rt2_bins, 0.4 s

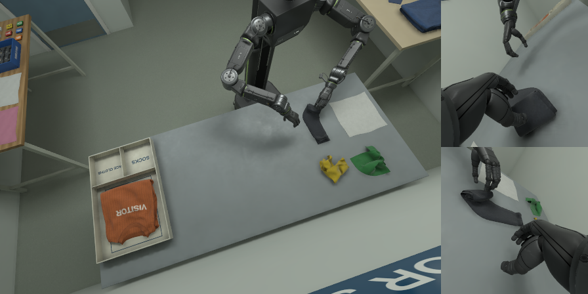R 531 -245 101, 0 0 -100, 74 67 0, 46, tips 13 11 104, 18 69 106, 3 68 105, -10 69 102, -23 71 92. L 516 -15 67, 15 -29 -95, -44 84 -32, 42, tips 12 -12 104, 18 -66 105, 4 -67 106, -10 -67 102, -23 -69 92. Base. Camera 843 -826 1187, -34 12 -93, 51 86 -7

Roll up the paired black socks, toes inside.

0 128 128 128 128 128 128 110 128 128 128 128 128 128 128 128 128 128 128 128 128 128 128 126 133 124 122 125 128 123 128 128 128 128 128 128 128 128 128 128 128 128 128 128 128 128 128 128
